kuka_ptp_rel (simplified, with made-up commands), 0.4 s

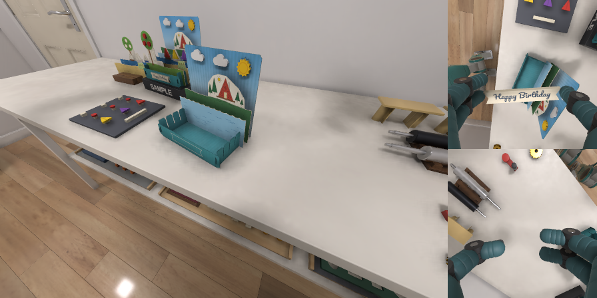R joints 99 70 -66 106 105 -99 -64, 437 -216 275, -1 0 -100, -56 83 0, 37, tips 0 -28 129, 12 27 131, -12 26 131. L joints 103 73 -72 108 107 -94 -127, 433 220 273, 1 0 -100, 99 -11 1, 91, tips 0 55 145, 12 -50 147, -12 -55 146. Torso joints 473. Base. Head 11 43. Camera 189 16 230, 72 14 -68, 19 -98 0

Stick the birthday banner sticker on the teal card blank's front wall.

R: GRIP(37.2)
L: GRIP(88.3)
SET_base({forward -14.4, left 41.1, turn_left -1.61})
